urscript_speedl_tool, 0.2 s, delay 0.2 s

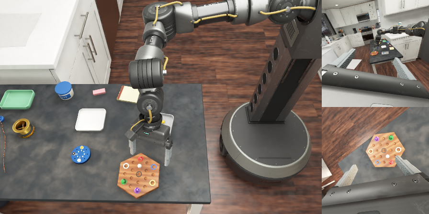R -65 772 337, -7 91 -41, -92 10 38, 110. L 639 462 324, -99 7 10, 12 41 91, 110. Camera 875, -3 83 56, 100 4 0

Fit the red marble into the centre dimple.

speedl(in_tool([-0.025, 0.049, 0.014, -0.10, -0.05, 0.04]), a=5) # right
rq_move(0) # right
speedl(in_tool([0.000, 0.000, 0.000, 0.00, 0.00, 0.00]), a=5) # left
rq_move(0) # left
